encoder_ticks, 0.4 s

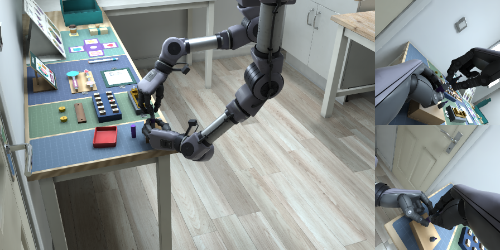R joints -29 -5 113 -163 53 143, 296 -81 121, -1 0 -100, 89 46 0, 8, tips 15 37 125, 21 58 126, 5 61 125, -11 40 66, -27 38 60. L joints -11 -9 56 119 -56 -58, 299 -78 75, 14 -99 0, -99 -14 0, 10, tips 15 -35 124, 21 -59 126, 5 -59 125, -12 -43 55, -28 -40 51. Torso joints 707. Base. Camera 444 1184 854, -18 -83 -53, -98 21 1
1723,1990,3335,194,2656,3671,8,15,37,125,21,58,126,5,61,125,-11,40,66,-27,38,60,1928,1946,2683,3406,1413,1393,10,15,-35,124,21,-59,126,5,-59,125,-12,-43,55,-28,-40,51,707,0,0,2048

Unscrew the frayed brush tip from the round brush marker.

1770,2041,3293,323,2738,3484,0,16,48,121,20,51,123,5,56,123,-11,40,63,-27,38,55,1928,1946,2682,3406,1413,1393,0,19,-63,112,20,-45,120,5,-48,120,-12,-43,56,-27,-40,50,707,0,0,2048
